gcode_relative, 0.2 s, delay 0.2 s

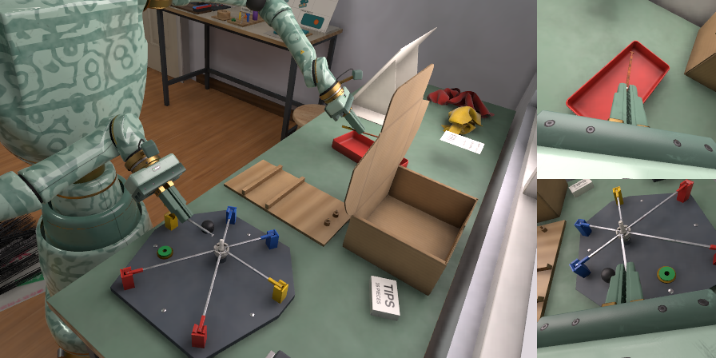R 439 -29 70, 81 0 -58, 0 -100 -1, 3. L 570 548 90, 72 22 -66, 29 -96 0, 3. Base. Camera 863 -413 596, -42 68 -60, 81 58 9

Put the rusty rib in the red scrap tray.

T1 G91 G1 X0.0 Y0.0 Z0.0 A0.0 B0.0 C0.0 S0.0
T2 G91 G1 X9.3 Y2.0 Z-19.1 A-0.1 B0.0 C-0.5 S0.2
